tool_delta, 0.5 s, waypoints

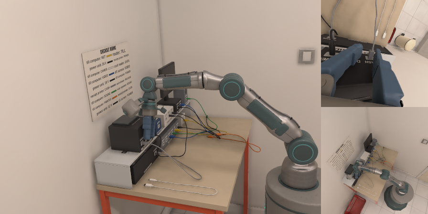R -108 577 1318, -12 96 -26, -34 -29 -89, 32. Base. Camera 1594, -2 31 95, 100 8 0

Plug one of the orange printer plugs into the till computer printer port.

R553396456499493496503 B500500500
